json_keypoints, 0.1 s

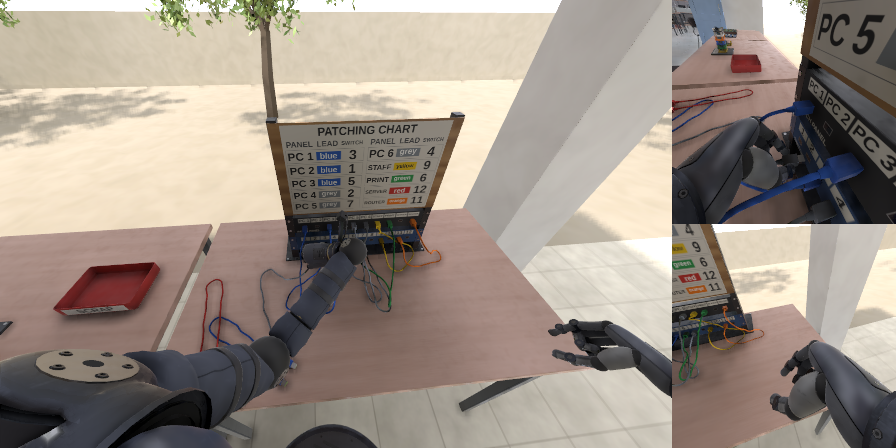R 444 -332 995, 9 64 -77, 99 -14 0, 17, tips 15 24 124, 15 70 125, 6 43 74, -10 40 66, -21 39 60. L 589 273 882, 58 28 -77, 44 -90 0, 4, tips 14 -34 124, 16 -60 126, 7 -45 63, -10 -43 56, -22 -42 51. Base. Head 20 42. Camera 129 28 1470, 70 25 -67, 34 -94 0
{"right": {"points": [433.5, -408.0, 1086.6, 425.8, -328.9, 994.8, 462.8, -334.3, 994.6], "thumb": [15.1, 24.2, 124.4], "index": [14.9, 69.8, 125.3], "middle": [5.9, 43.4, 73.8], "ring": [-9.6, 39.9, 66.0], "little": [-21.3, 39.2, 59.8]}, "left": {"points": [519.5, 238.9, 974.1, 594.1, 261.9, 882.2, 583.7, 283.2, 882.2], "thumb": [14.3, -34.1, 124.1], "index": [16.1, -60.4, 125.6], "middle": [6.7, -45.1, 62.6], "ring": [-10.0, -43.1, 55.9], "little": [-21.8, -41.7, 51.0]}, "base": [0.0, 0.0, 0.000], "head": [0.348, 0.732]}

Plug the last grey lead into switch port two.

{"right": {"points": [433.4, -407.7, 1086.6, 426.1, -328.7, 994.8, 462.6, -334.1, 994.6], "thumb": [15.0, 24.3, 124.4], "index": [14.8, 69.6, 125.1], "middle": [5.7, 43.7, 74.1], "ring": [-9.7, 40.4, 65.7], "little": [-21.1, 39.3, 59.9]}, "left": {"points": [523.1, 239.5, 975.5, 596.7, 264.6, 883.5, 587.8, 282.5, 883.5], "thumb": [15.5, -42.6, 121.9], "index": [16.7, -51.4, 123.0], "middle": [6.7, -44.4, 62.8], "ring": [-10.2, -43.4, 55.7], "little": [-21.2, -40.9, 51.5]}}
